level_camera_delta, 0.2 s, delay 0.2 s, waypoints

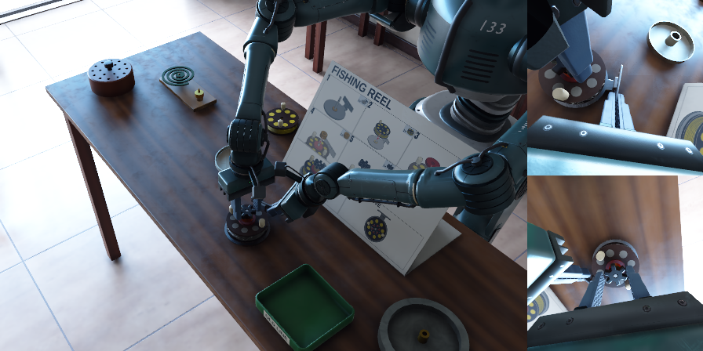R -33 881 815, 0 100 0, -86 0 -52, 40. L 29 929 859, -54 77 33, 52 0 85, 3. Base. Camera 949, 0 69 72, 100 0 0

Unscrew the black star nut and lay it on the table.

R500500500500488500488 L500500500500501500497 B500500500
